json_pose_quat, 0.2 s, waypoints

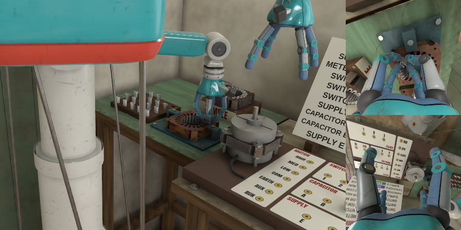R 419 -6 322, 0 0 -100, 0 100 0, 126, tips 0 -73 123, 72 0 123, 0 72 123, -72 0 123. L 418 328 57, 1 0 -100, -50 -87 0, 16, tips 0 14 123, 16 0 123, 0 -16 123, -17 0 123. Base. Camera -24 -689 534, 28 87 -40, 96 -28 6
{"right": {"position": [0.419, -0.006, 0.322], "rotation": [0.001, -0.001, -1.000, 0.000], "gripper": 0.126, "thumb": [0.000, -0.073, 0.123], "index": [0.072, 0.000, 0.123], "middle": [0.000, 0.072, 0.123], "ring": [-0.072, 0.000, 0.123]}, "left": {"position": [0.418, 0.328, 0.057], "rotation": [0.000, -0.966, 0.258, -0.003], "gripper": 0.016, "thumb": [0.000, 0.014, 0.123], "index": [0.016, 0.000, 0.123], "middle": [0.000, -0.016, 0.123], "ring": [-0.017, 0.000, 0.123]}, "base": [0.000, 0.000, 0.000]}

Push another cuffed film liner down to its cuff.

{"left": {"position": [0.417, 0.328, 0.059], "gripper": 0.017, "thumb": [0.000, 0.015, 0.123], "index": [0.017, 0.000, 0.123], "ring": [-0.016, 0.000, 0.124]}}
